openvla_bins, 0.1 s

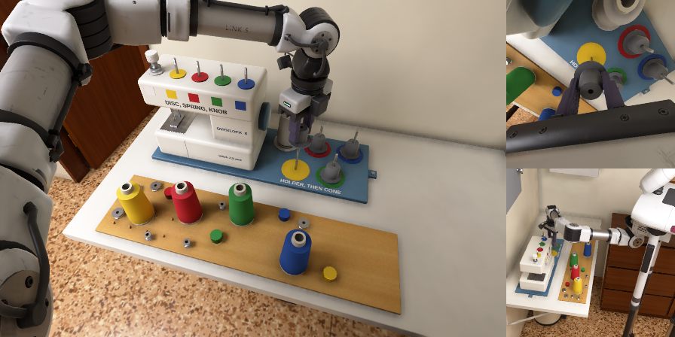R 108 -83 652, 1 65 76, 74 -52 43, 33. Base. Camera 588, -1 -65 -76

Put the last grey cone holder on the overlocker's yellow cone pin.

128 129 129 128 128 128 67 128 128 128
